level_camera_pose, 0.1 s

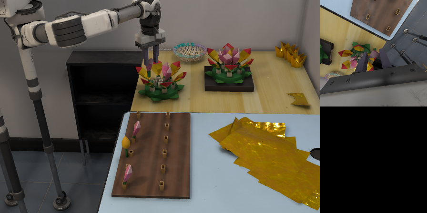R -56 716 1462, -1 100 2, -81 0 -58, 33. Base. Camera 942, -1 54 84, 100 3 0
R486679616499600502419500442033 B500500500

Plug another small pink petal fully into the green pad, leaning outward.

R490679630500600502403501474033
